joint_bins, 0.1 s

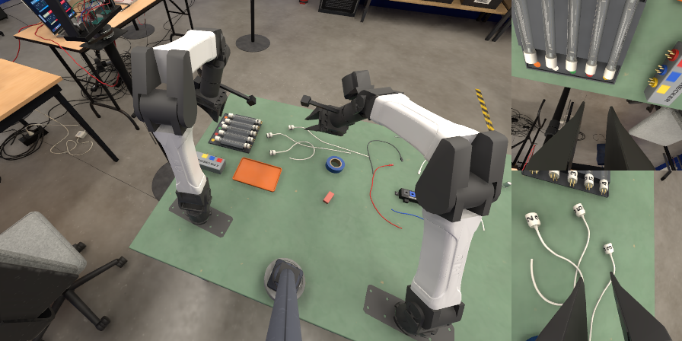R joints 37 38 69 40 75 105, 460 112 914, 26 53 -81, 82 32 47, 32. L joints -17 8 97 73 108 81, 356 400 914, -5 30 -95, -99 -14 1, 29. Camera -97 31 1433, 50 25 -83, 44 -90 0

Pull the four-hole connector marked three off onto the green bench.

128 128 128 128 128 128 107 128 126 128 130 128 128 97
